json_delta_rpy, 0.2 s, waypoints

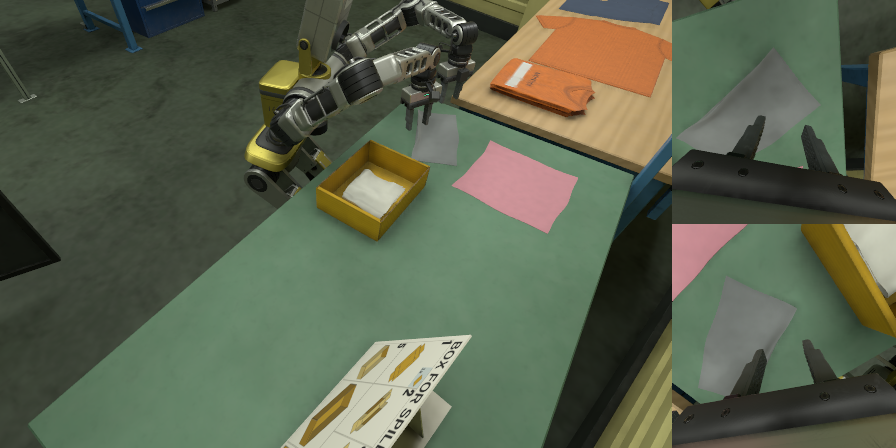R 385 -7 927, 7 -2 -100, -69 -72 -3, 51. L 454 187 925, 1 1 -100, 69 72 1, 51. Base. Camera 476 -1057 1622, -21 62 -76, 94 34 2

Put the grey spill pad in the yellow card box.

{"right": {"position": {"x": -1.0, "y": 10.8, "z": -3.0}, "rotation": {"roll": -0.7, "pitch": 0.1, "yaw": 8.0}}, "left": {"position": {"x": 14.1, "y": -7.9, "z": -3.0}, "rotation": {"roll": 0.0, "pitch": 0.0, "yaw": 8.0}}}
